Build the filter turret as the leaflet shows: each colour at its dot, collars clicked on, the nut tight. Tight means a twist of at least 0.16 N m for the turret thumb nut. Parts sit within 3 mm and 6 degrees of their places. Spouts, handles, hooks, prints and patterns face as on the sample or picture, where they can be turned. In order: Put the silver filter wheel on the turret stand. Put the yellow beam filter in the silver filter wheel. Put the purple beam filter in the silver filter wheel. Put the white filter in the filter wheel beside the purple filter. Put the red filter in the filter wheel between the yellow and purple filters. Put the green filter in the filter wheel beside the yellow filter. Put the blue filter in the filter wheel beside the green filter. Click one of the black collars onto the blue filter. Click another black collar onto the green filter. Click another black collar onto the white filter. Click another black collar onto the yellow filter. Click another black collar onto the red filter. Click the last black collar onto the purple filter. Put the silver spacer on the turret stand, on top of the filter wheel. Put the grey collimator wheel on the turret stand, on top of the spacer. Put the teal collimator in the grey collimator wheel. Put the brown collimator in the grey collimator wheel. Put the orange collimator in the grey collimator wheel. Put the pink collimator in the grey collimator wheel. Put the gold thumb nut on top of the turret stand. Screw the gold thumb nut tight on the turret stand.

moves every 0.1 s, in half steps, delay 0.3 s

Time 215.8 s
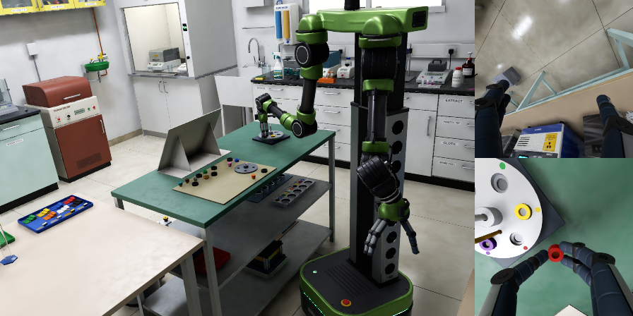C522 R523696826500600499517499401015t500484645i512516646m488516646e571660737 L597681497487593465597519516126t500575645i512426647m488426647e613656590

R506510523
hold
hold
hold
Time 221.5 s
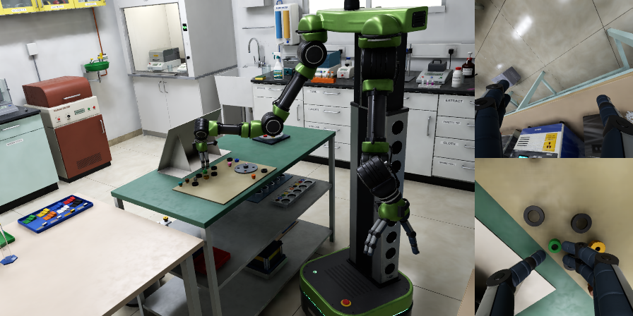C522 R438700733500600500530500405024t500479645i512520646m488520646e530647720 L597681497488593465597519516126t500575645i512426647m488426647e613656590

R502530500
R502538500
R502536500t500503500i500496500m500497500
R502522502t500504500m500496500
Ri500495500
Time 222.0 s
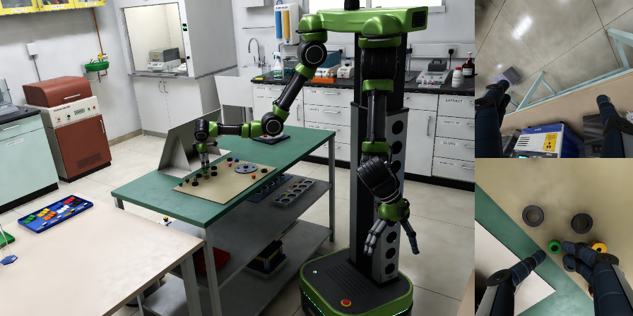C522 R438701733500600500530500405024t500479645i512520646m488520646e530647720 L597681497488593465597519516126t500575645i512426647m488426647e613656590

Rt500504500i500495500m500496500
Rt500499500i500501500m500496500
Rt500503499i500497499m500499500
Rt500507498i500494498m500497499
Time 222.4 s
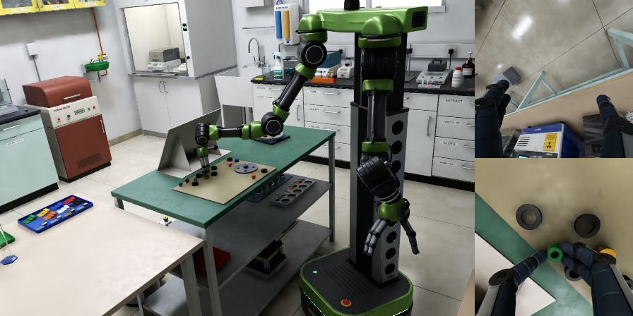C522 R438706733500600500530500405018t500482645i512517647m488517646e530647720 L597681497488593465597519516126t500575645i512426647m488426647e613656590

Rt500506498i500495498m500499499
Rt500506498i500495498m500497499
R504490501i500494498
R506474503t500506498i500493498m500496499
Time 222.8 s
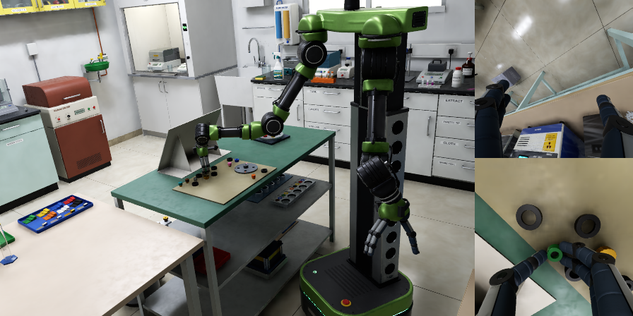C522 R438706733500600500530500405016t500483645i512516647m488515646e530647720 L597681497488593465597519516126t500575645i512426647m488426647e613656590

R521460520
R546452549502500500500
R574458574
R593468592500502498500
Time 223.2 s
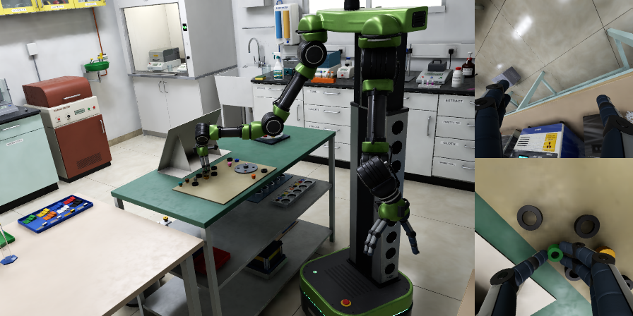C522 R439705733500600500530500405015t500484645i512516646m488515646e531648720 L597681497488593465597519516126t500575645i512426647m488426647e613656590

R600478601t500507497m500495498
R601486604500504498500t500508497i500492497m500494498
R603488604500506500500t500509497i500491497
R603490604500508500500t500507497i500492497m500495498
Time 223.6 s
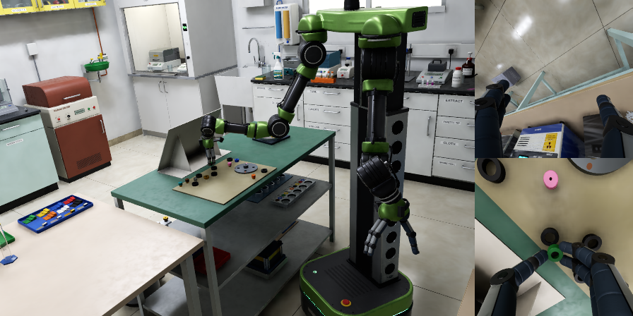C522 R448698743500600500530500405015t500484645i512516646m488515646e540653724 L597681497488593465597519516126t500575645i512426647m488426647e613656590

R603490604500510500500t500506498i500493498
R603490604502510498500
R603490602502510498500m500496499
R603490604502512498500
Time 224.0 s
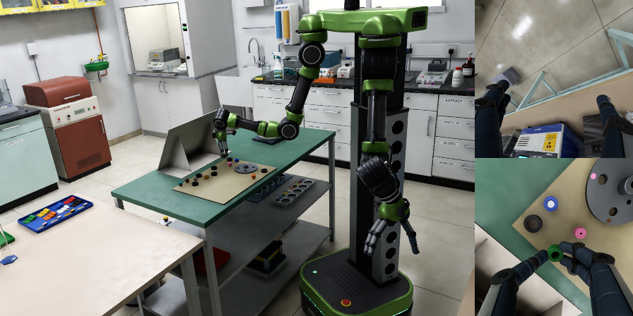C522 R465696761500600500527500404014t500484644i512516646m488515646e553658728 L597681497488593465597519516126t500575645i512426647m488426647e613656590

R603488604500514500500
R603488604500514500500
R603490604500514500500
R603490604502514500500
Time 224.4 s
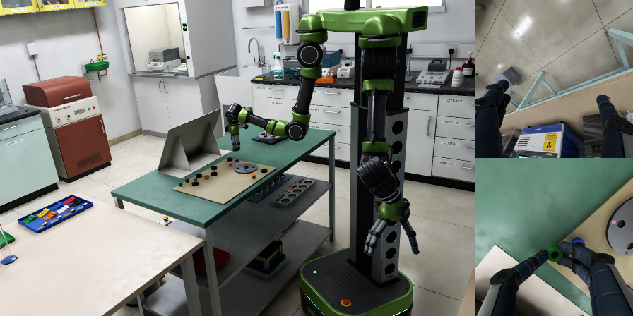C522 R482694778500600500521500402014t500484645i512516647m488515646e563660729 L597681497487593465597519516126t500575645i512426647m488426647e613656590

R603490604502514498500
R603490602502516498500
R603488604502514498500t500508498i500492497m500494498
R603488604500514500500t500509497i500491497m500493498
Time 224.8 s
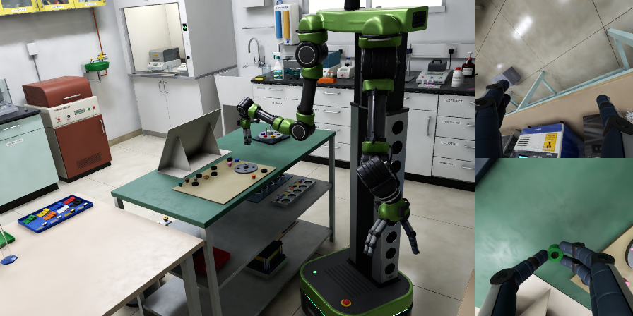C522 R499693795500600500513500401014t500484645i512516647m488515646e569661731 L597681497487593465597519516126t500575645i512426647m488426647e613656590

R603488604500514500500t500505499i500493498m500496499
R603490604500514500500
R603490604502512498500t500506498
R603490604502510498500
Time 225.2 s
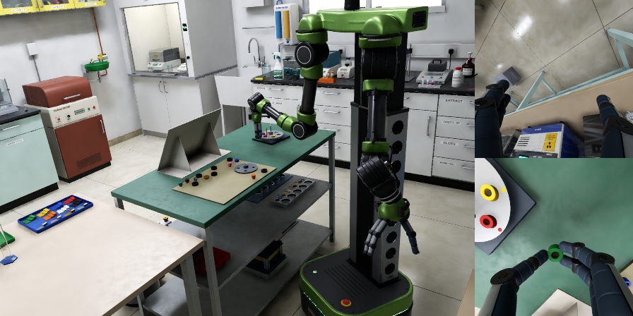C522 R516691812500600500505500400014t500484645i512516647m488515646e571661733 L597681497487593465597519516126t500575645i512426647m488426647e613656590

R600502599502508498500t500507497m500495498
R596520597t500508497i500492497
R579536577500504500500t500507497i500493497
R554546550t500508497i500492497
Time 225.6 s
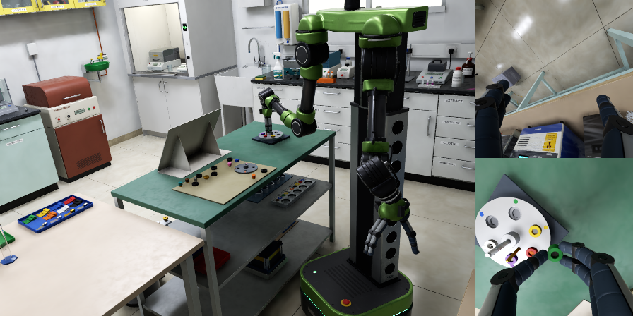C522 R530690828500600500498500400015t500484645i512516647m488515646e571660740 L597681497487593465597519516126t500575645i512426647m488426647e613656590

R528540525t500509497i500491497m500494498
Rt500507498i500492498m500495498
R504510503t500505498i500494498m500496498
hold
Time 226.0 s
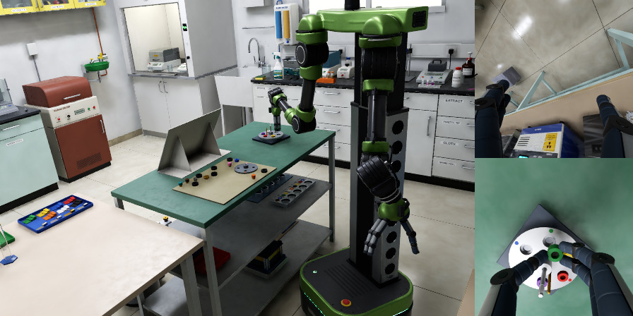C522 R546694843500600500495500400014t500484645i512516646m488515646e572658747 L597681497488593465597519516126t500575645i512426647m488426647e613656590

Rm500496499
Rt500506498
R502502500
R500508502
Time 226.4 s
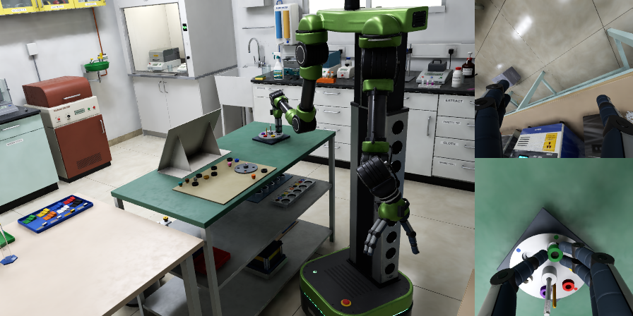C522 R547697844500600500495500400014t500484645i512516647m488515646e573658747 L597681497488593465597519516126t500575645i512426647m488426647e613656590

R498516502
R498518502
R500516502t500504499i500495498m500497499
Rt500501500i500498500m500499500
